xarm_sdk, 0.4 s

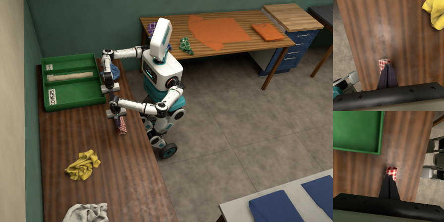R 452 -10 99, -9 2 -100, -96 26 10, 2. L 516 223 101, -9 2 -100, 96 -26 -10, 2. Base. Camera 1013 1286 1606, -44 -51 -74, -84 54 12
right.set_servo_cartesian([452.2, -10.2, 99.3, 174.4, 0.0, -104.8])
right.set_gripper_position(10)
left.set_servo_cartesian([515.6, 222.8, 101.2, -174.5, 0.2, 75.1])
left.set_gripper_position(12)
base.move(0.0, 0.0, 0.0)

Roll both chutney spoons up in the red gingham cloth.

right.set_servo_cartesian([478.5, -16.9, 79.6, 171.5, 0.0, -104.8])
right.set_gripper_position(0)
left.set_servo_cartesian([541.1, 216.3, 81.5, -172.2, 0.0, 75.1])
left.set_gripper_position(0)
